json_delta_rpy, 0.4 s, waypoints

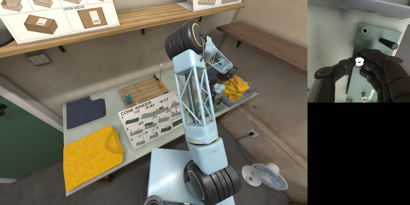R 645 -202 860, -2 0 -100, -78 -62 2, 18, tips 0 -20 175, 30 14 177, 0 22 179, -30 14 177. Base. Camera 14 210 1597, 59 5 -81, 9 -100 0

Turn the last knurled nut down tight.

{"arm": {"position": {"x": -0.4, "y": -1.6, "z": -1.0}, "rotation": {"roll": -0.4, "pitch": -0.1, "yaw": -41.5}, "grip": 0.03, "thumb": {"thumb_x": 0.0, "thumb_y": 3.1, "thumb_z": -1.1}, "index": {"index_x": 0.0, "index_y": -0.7, "index_z": 0.0}, "middle": {"middle_x": 0.0, "middle_y": -7.0, "middle_z": -1.9}, "ring": {"ring_x": 0.0, "ring_y": 0.3, "ring_z": -0.1}}, "base": {"forward": -0.1, "left": 0.0, "turn_left": 0.0}}
